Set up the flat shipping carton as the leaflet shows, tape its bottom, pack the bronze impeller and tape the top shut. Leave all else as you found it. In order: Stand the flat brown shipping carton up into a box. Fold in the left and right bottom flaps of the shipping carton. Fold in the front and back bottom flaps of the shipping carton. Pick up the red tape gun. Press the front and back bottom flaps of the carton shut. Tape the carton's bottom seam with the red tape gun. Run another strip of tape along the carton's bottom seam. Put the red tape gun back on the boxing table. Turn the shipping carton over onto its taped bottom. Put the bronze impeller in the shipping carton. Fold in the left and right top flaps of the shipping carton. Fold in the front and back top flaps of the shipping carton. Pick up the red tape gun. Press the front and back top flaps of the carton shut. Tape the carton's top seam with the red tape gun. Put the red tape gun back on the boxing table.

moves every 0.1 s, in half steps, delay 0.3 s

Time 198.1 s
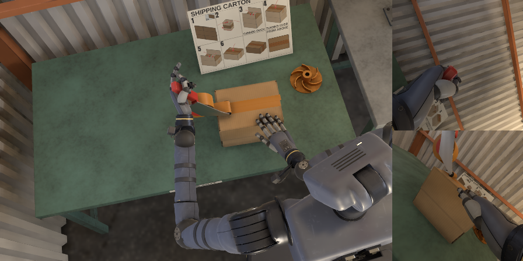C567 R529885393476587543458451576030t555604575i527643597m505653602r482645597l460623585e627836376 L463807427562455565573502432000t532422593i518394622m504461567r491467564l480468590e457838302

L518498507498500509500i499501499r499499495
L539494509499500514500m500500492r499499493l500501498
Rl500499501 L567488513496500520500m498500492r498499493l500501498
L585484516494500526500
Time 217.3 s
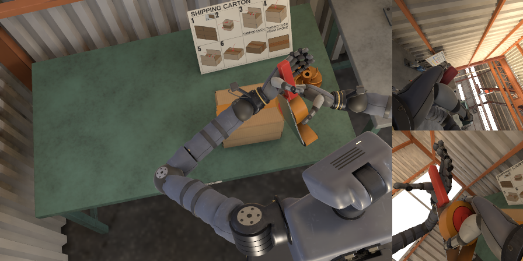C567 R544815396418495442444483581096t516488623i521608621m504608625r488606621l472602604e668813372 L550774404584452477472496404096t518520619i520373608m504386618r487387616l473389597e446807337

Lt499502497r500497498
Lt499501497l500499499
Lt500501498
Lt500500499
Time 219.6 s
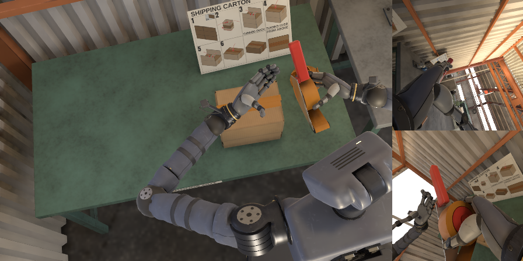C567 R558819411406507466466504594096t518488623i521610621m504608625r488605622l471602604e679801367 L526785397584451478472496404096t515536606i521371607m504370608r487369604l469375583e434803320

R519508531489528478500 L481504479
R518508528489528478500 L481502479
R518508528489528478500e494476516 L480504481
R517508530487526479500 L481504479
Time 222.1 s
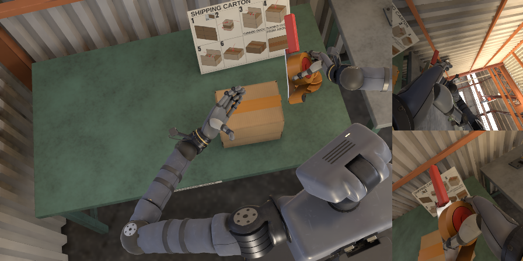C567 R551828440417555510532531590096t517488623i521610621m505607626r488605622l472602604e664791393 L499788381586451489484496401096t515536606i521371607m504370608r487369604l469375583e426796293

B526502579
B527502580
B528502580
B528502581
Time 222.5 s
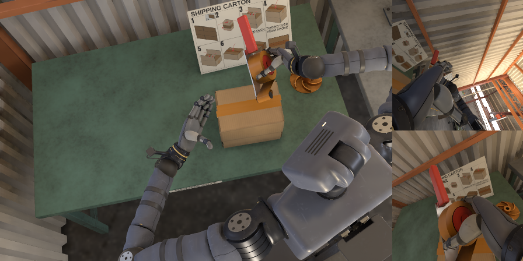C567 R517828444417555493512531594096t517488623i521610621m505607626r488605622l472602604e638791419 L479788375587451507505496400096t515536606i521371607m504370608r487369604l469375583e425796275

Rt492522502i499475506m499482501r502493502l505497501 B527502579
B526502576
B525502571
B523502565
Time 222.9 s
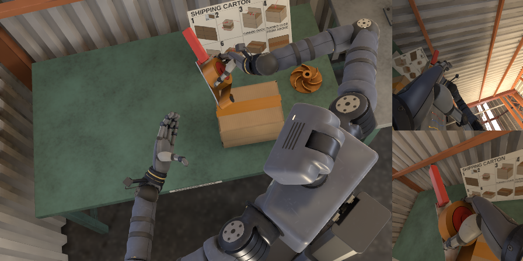C567 R477828439421555473490531594096t517488623i521610621m505607626r488605622l472602604e601791444 L456788363583451527529496404096t515536606i521371607m504370608r487369604l469375583e428796252

Rm500482501r502492502l504496502 B520501558
B517501550
B514501542
B511501533
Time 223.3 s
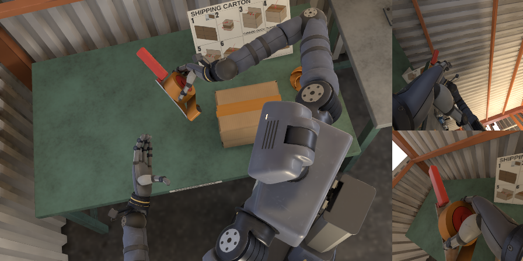C567 R444828427428555457470531590096t517488623i522610621m504608626r488606622l472602604e563791458 L439788348575451544548496412096t515536606i521371607m504370608r487369604l469375583e436796234

R504496501 B508501522
Rl503495502 L504500501 B504501511
R506498502 L503500503
hold
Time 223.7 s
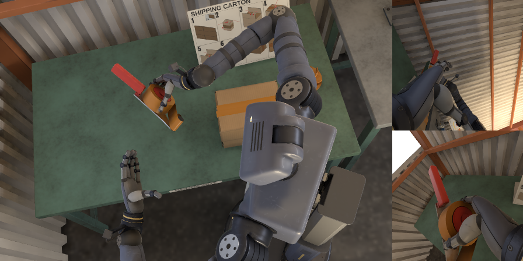C567 R428828417433555449460531586096t517488623i522610621m504608626r488606622l472601604e539791462 L432788339570451552558496419096t515536606i521371607m504370608r487369604l469375583e442796223

Rm500481501l503500500
hold
hold
Rt494522502i498476505l503495503
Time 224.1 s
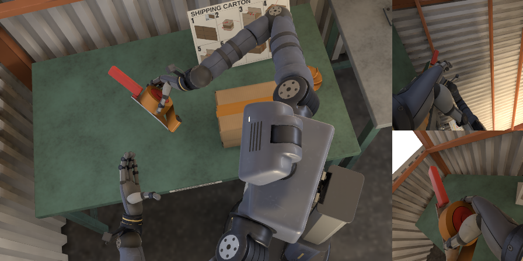C567 R427828417434555449459531586096t516488623i522610621m504608626r488606622l472601604e536791463 L432788338569451553559496419096t515536606i521371607m504370608r487369604l469375583e443796222

hold
hold
R503506503500502497500t495522502l502499501 B500500500
R502516504502504494500
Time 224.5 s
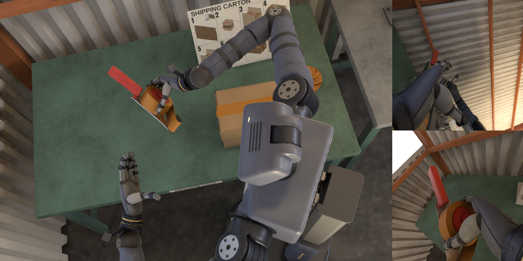C567 R427828416434555449459531586096t516488623i522609622m504608626r488606622l472602604e536791463 L431788338569450553559496419096t515536606i521371607m504370608r487369604l469375583e443796222

R504530508503510487500
R503542513505514481500i499478505l503494503
R504556517508518475500
R506566518509520471500
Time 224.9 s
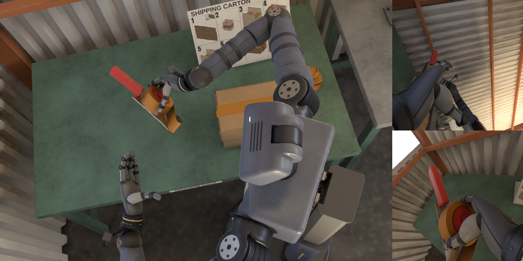C567 R427831417435557451462532587096t516488623i521608622m504608626r488606622l472602603e536792462 L432788338569451553559496419096t515536606i521371607m504370608r487369604l469375583e443796222

R506570521509522471500e456516487
R506570521509522471500
R503568521509522471500
R505568519507522469500
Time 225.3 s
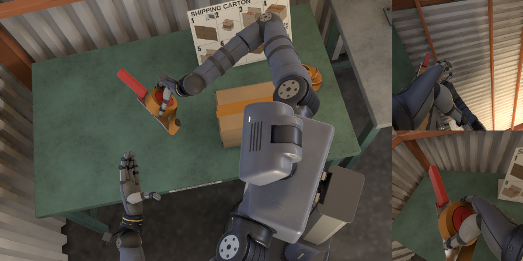C567 R428844421441571462481533592096t517488623i521608622m504608626r488606622l472601604e529796461 L432788338569451553559496419096t515536606i521371607m504370608r487369604l469375583e443796222

R505570519507520469500
R503570521509520471500
R503570521509522471500m501481501l503496502e452522471
R503568521509522471500e449520468
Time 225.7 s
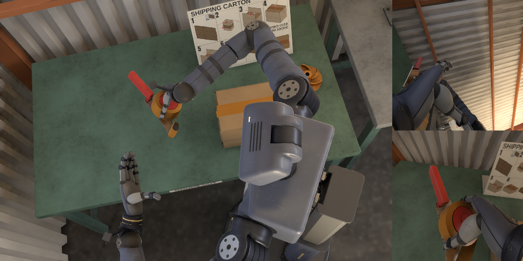C567 R430860426453585475503530595096t517488623i521608622m504608626r488606622l472601604e519800457 L432788338569451553559496419096t515536606i521371607m504370608r487369604l469375583e443796222

R503568521509522471500
R503570521509520471500
R505570519509520471500
R503568518509520474500
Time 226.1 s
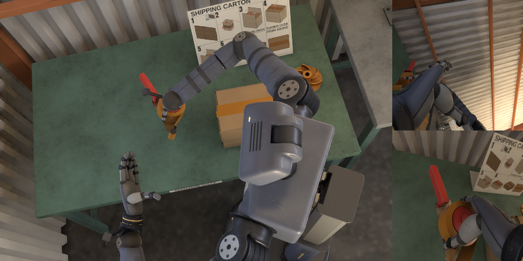C567 R431877432470594486524522595096t517488623i522608622m505608626r488606622l472601604e509806451 L432788338569451553559496419096t515536606i521371607m504370608r487369604l469375583e443796222

R501566514506516477500
R500562513505514481500
R502556510506512484500e462520448
R502548507505508488500e468516453
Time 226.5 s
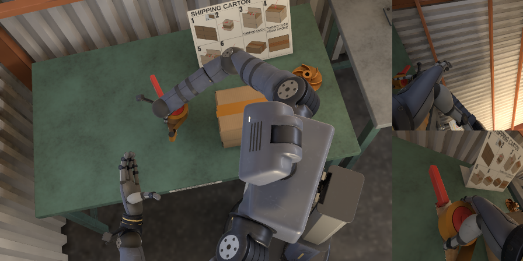C567 R432893436489599494542510590096t517488623i522608622m505608626r488606622l472601604e499813441 L432788338569451553559496419096t515536606i521371607m504370608r487369604l469375583e443797222

R501534506504504495500
R502524501501502498500
R500514500
R500508500
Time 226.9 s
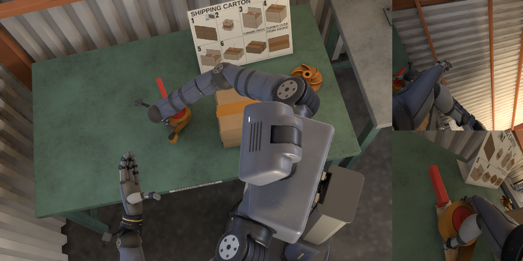C567 R433905438500600497549503587096t517488623i522608622m505608626r489606622l472601604e491818430 L431788338569451553559496419096t515536606i521371607m504370608r487369604l469375583e443797222

hold
hold
hold
hold
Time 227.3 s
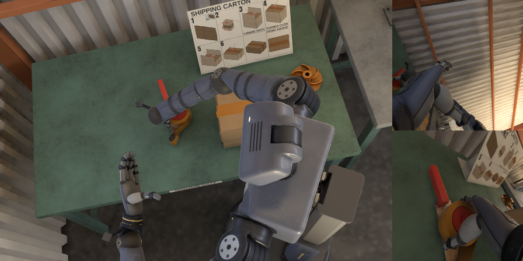C567 R433908438500600497549503587096t517488623i522608622m505608626r489606622l472601604e489820426 L432788338569451553559496419096t515536606i521371607m504370608r487369604l469375583e443796222

hold
R500494500
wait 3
Rt498510502i499489503m500490501r501496501l502498501
R500496500t501500500i500500501m500500501r500500501l500501500
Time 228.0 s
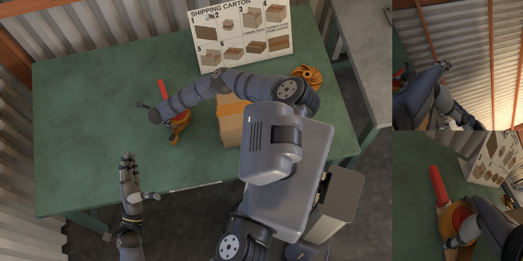C567 R433908438500600497549503587096t517488623i522608622m505608626r489606622l472601604e490820426 L432788338569451553559496419096t515536606i521371607m504370608r487369604l469375583e443797222

Rt499499500i500501499m500501499r500502499
Rt497498500i500501499m500502499r500503498l500502499
Rt499498499i500502497m500504497r500503498l500503498
Rt499495498i500509494m500508495r500508495l500511493
Rt498491493i499511493m499507494l501509494
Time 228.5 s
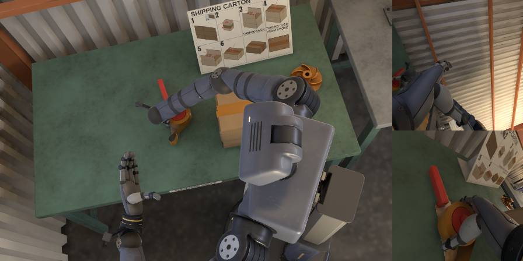C567 R433908438500600497549502587096t519485622i522610621m505609625r488607622l472601604e490820426 L432788338569451553559496419096t515536606i521371607m504370608r487369604l469375583e443796222

Rt497491493i499507496m499503497r499505497
Rt498497496i499501500l500504497
Rt501502500i500497503r499501499l499503498
Rt500504502i500495504
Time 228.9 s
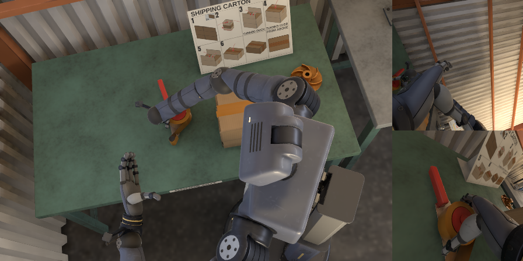C567 R433907438500600497549502587096t517477618i521620614m505617620r488615617l473610598e490819426 L432788338569451553559496419096t515536606i521371607m504370608r487369604l469375583e443796222

Rt500502502
Rt501501501
Ri500499501
Rt499500500
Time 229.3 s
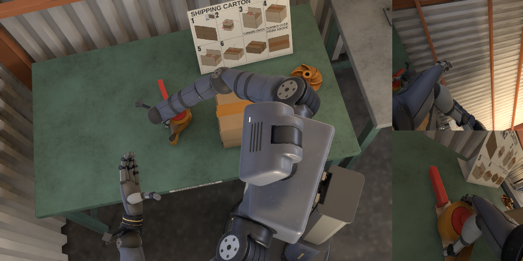C567 R433907438500600497549502587096t516478617i521617617m504616620r487616616l472613596e490819426 L432788338569451553559496419096t515536606i521371607m504370608r487369604l469375583e443797222

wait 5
R500502500
R500504500
hold
hold
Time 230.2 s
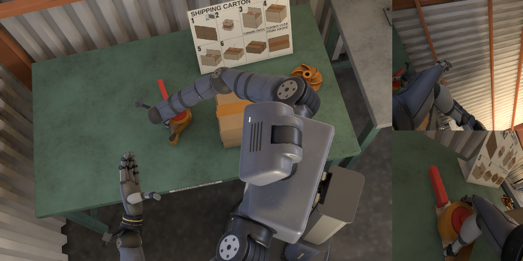C567 R433907438500600497549502587096t515478617i521615619m504616620r487616616l472613596e490819426 L432788338569451553559496419096t515536606i521371607m504370608r487369604l469375583e443797222

hold
R500490500 L498504499
R500478500 L495510496499498502500
R500460500 L491520492496494502500
R502446501 L488528490495492503500
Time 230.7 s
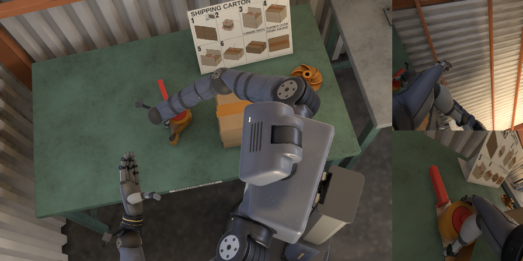C567 R433908438500600497549502587096t515478617i521615619m504616620r487616616l472613596e489820426 L432788338569451553559496419096t515536606i521371607m504370608r487369604l469375583e443797222

R501432498500498503500 L485536487493492505500
R502430491498496506500e518466544 L481542485491490505500
R503436484497492513500 L479544485491490505500
R505446475496488520500 L480544486491490505500
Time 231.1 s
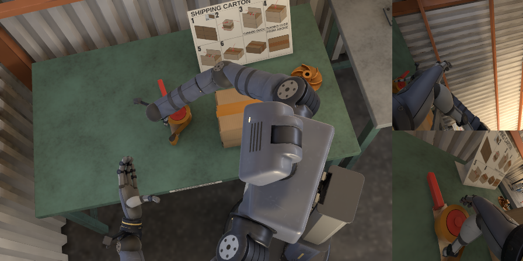C567 R433898438500600497549503587096t515478617i521615619m504616620r487616616l472613596e491817431 L429793336568453557562495422096t515536606i521371607m504370608r487369604l469375583e444797221

R508456468494484526500 L480544486491490505500
R509460464493482531500 L481542485492490504500
R509464461493482533500 L481542485493490505500
R509466461493480533500 L480544486492490506500
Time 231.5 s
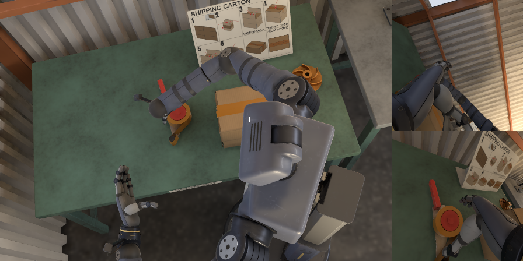C567 R433885434488599495542509590096t515478617i521615619m504616620r487616616l472613596e497811440 L425803334565460565568492427096t515536606i521371607m504370608r487369604l469375583e446796220

R509466461493480533500 L479544485491490505500
R508464462493480533500e544488528 L479544485491490505500
R508466462493480533500e542490524 L481544485491488505500
R508466462492480535500 L480542486492488504500
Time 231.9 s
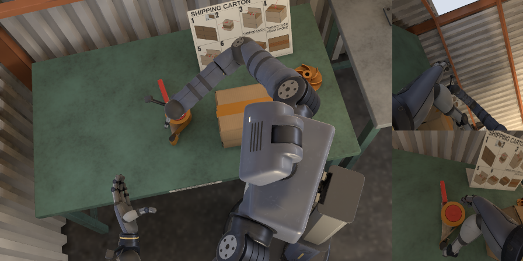C567 R434877425466593488525522594096t515478617i521615619m504616620r487616616l472613596e508809448 L420813331561467572574491433096t515536606i521371607m504370608r487369604l469375583e447797219

R509466461490480534500e551508514 L480542486492490504500
R506466461492482532500e557524506 L480542486492490506500
R506468461493482533500e560532500 L481542485492490506500
R506468461495480535500e562532497 L481542485492490504500
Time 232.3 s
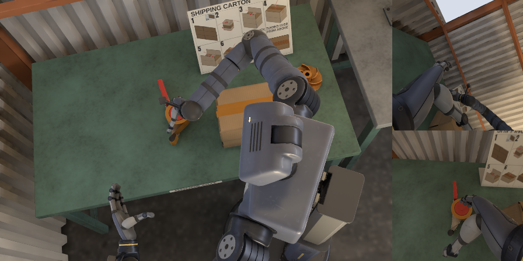C567 R434869417446581477504530595096t515478617i521615619m504616620r487616616l472613596e517807453 L415822328556474579579489440096t515536606i521371607m504370608r487369604l469375583e448799218

R508466462495480535500e562530494 L480544486492490504500
R506466464492480535500e560530490 L480544486491490505500
R505468463492480535500e560532487 L480544486491490505500
R505468463493480533500e556532482 L480544486491490505500
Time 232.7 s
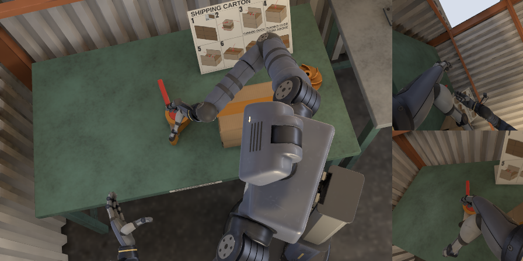C567 R435861408432565465483532593096t515478617i521615619m504616620r487616616l472613596e529813453 L411832325551480584584489446096t515536606i521371607m504370608r487369604l469375583e449801219

R505468463493482533500e555532478 L480542486492490506500
R505468463492482535500e553534474 L481542485493488505500
R503468461492482535500e552538468 L480544486492488504500
R503466461492480535500e551542459 L480544486491490505500
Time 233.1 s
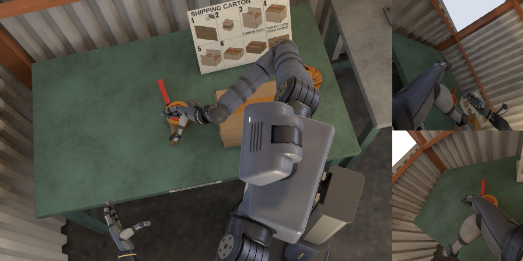C567 R436854399425545452461529587096t515478617i521615619m504616620r487616616l472613596e542820450 L406841322545488588588489453096t515536606i521371607m504370608r487369604l469375583e449803219

R503468461493480533500e549546450 L480542486491490505500
R502470463493482533500e547550440 L480542486491490505500
R502470466495484532500e539548437 L482538488492490504500
R503476471496486527500e532542439 L486534489495492503500
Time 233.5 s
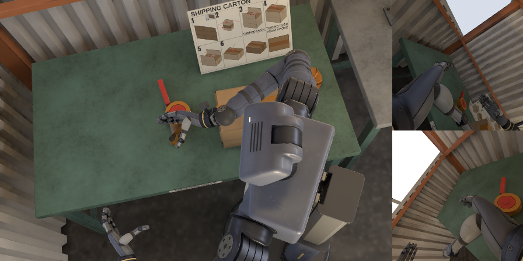C567 R436846390424523439443521579096t515478617i521615619m504616620r487616616l472613596e553827444 L402851319539495592592490461096t515536606i521371607m504370608r487369604l469375583e450806221

R501482480495490519500e522532451 L491524492495494503500
R502490488497494510500e512520466 L494514498
R501496496 L497506500
R500498500499500502500 L500502500500498500500
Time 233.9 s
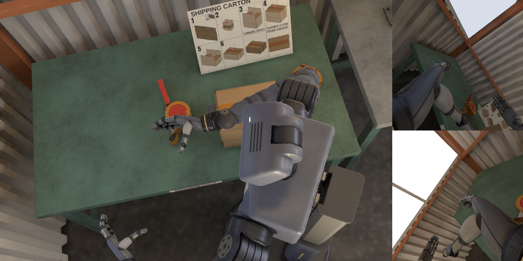C567 R437839383429505430430510571096t515478617i521615619m504616620r487616616l472613596e560837431 L398859317533501594594491467096t515536606i521371607m504370608r487369604l469375583e450810222

hold
hold
hold
B498500495
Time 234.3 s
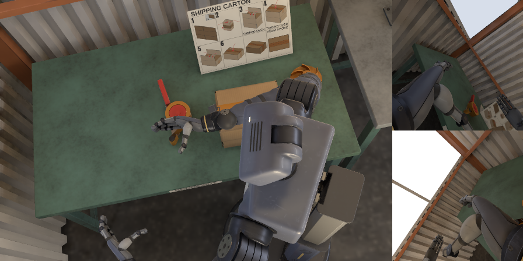C567 R437838382430502429429509570096t515478617i521615619m504616620r487616616l472613596e562840427 L397861317531502595595492469096t515536606i521371607m504370608r487369604l469375583e451810223

B495500486
B492500474
B488500464
R504500501 L502498504 B484501455
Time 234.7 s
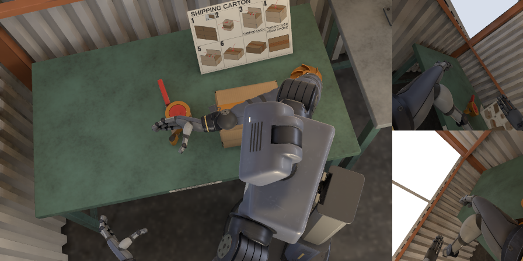C567 R438838383429502429430509571096t515478617i521615619m504616620r487616616l472613596e563840426 L398861318532502595594491468096t515536606i521371607m504370608r487369604l469375583e451810223

B482501446
L502498501500502500500 B480501439
R502498501 B477501433
B475502427
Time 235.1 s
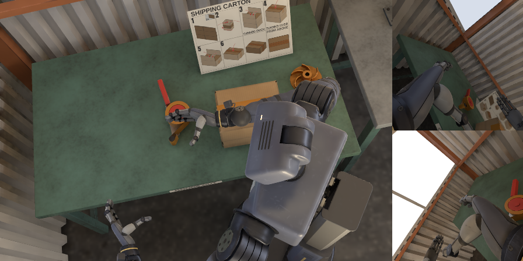C567 R450838391422502438438509578096t515478617i521615619m504616620r487616616l472613596e577840421 L403860332543502590590491458096t515536606i521371607m504370608r487369604l469375583e445810230

L503500500 B474502422
R503500500 B473502420
B472502420
B472502419
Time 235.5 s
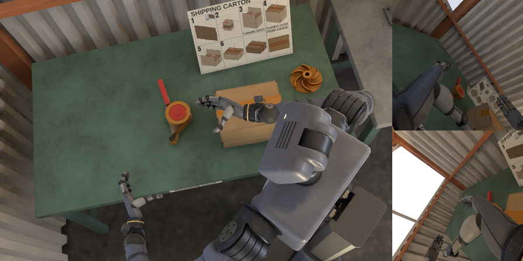C567 R475838403410502455456509589096t515478617i521615619m504616620r487616616l472613596e605840407 L416860355561502579579491439096t515536606i521371607m504370608r487369604l469375583e437810246

B473502421
B474502423
B475502427
B477502433
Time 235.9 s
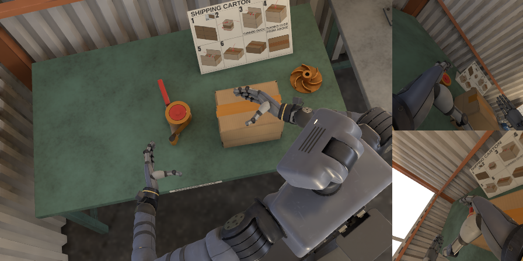C567 R507838410402502478478509597096t515478617i521615619m504616620r487616616l472613596e633840382 L438860377578502562562491422096t515536606i521371607m504370608r487369604l469375583e432811266

B479501441
L498500499 B482501448
R497500500 B485501456
R497500500 L497500500 B488501464
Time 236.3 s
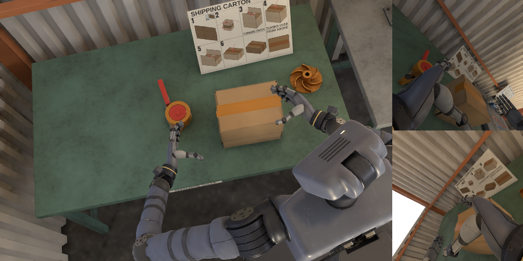C567 R535838409400502499499509600096t515478617i521615619m504616620r487616616l472613596e653840355 L461860392590502544544491411096t515536606i521371607m504370608r487369604l469375583e431811286

L497502500 B492501475
R497500500 B496500486
R496500502 L496502499500498500500
hold
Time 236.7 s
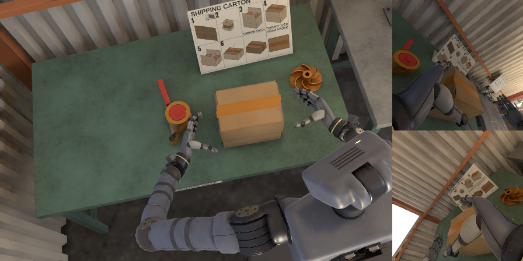C567 R551838406401502512512509599096t515478617i521615619m504616620r487616616l472613596e662840336 L475860397594502533533491406096t515536606i521371607m504370608r487369604l469375583e433810297

hold
hold
L503498500
hold
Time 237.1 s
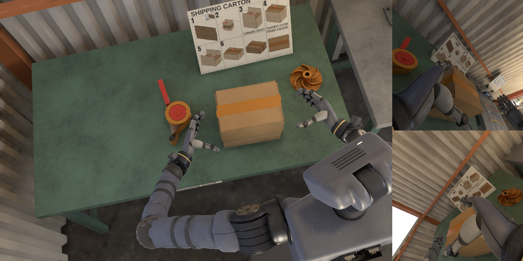C567 R552838406401502513513509599096t515478617i521615619m504616620r487616616l472613596e663840333 L476861398595502532533491406096t515536606i521371607m504370608r487369604l469375583e433810299

hold
hold
Lt502499501i500499500
Lt526482510i502496498m500497500
